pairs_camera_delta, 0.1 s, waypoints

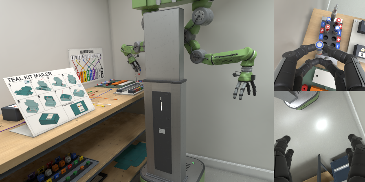R 681 27 1242, 5 97 22, 87 -15 47, 126, tips 18 -74 147, 18 74 147, -18 74 147, -18 -74 147. L 13 -215 2013, 53 84 11, -24 27 -93, 10, tips 18 13 145, 18 -14 146, -18 -5 145, -18 4 145. Base. Camera 370, -5 -97 -22

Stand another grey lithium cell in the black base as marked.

R: position x=+0 y=+0 z=+0 rotation rx=+0.0 ry=+0.0 rz=+0.0 | L: position x=+42 y=+34 z=-23 rotation rx=-3.6 ry=+1.5 rz=-8.1 grip=-10 thumb thumb_x=+1 thumb_y=-27 thumb_z=-15 index index_x=+0 index_y=+39 index_z=-25 middle middle_x=+0 middle_y=+36 middle_z=-27 ring ring_x=+0 ring_y=-36 ring_z=-28 | base forward=+0 left=+0 turn_left=+0.0
